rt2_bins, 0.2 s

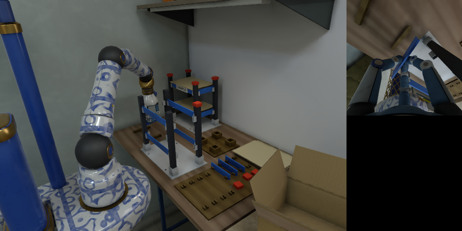R 442 389 121, 0 0 -100, 19 -98 0, 1, tips 0 -12 146, 6 4 146, -6 4 145. Base. Camera -59 -692 649, 47 79 -40, 84 -53 -7

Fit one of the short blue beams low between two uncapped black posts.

0 128 118 128 128 128 128 255 128 128 128 128 128 128 128 128 128 128 128 128
